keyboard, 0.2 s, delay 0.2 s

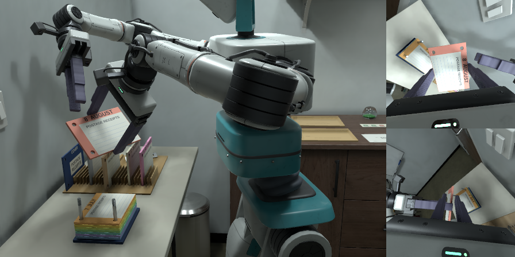R -277 205 915, 20 71 -67, -54 65 53, 26. L -211 268 893, -50 73 46, -57 -68 47, 104. Base. Camera 505, -1 29 96, 100 3 0

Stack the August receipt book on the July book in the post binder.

R> d21 f22 w44 i6 q7 j5 L> a3 f21 s6 k4 q7 l8 x4
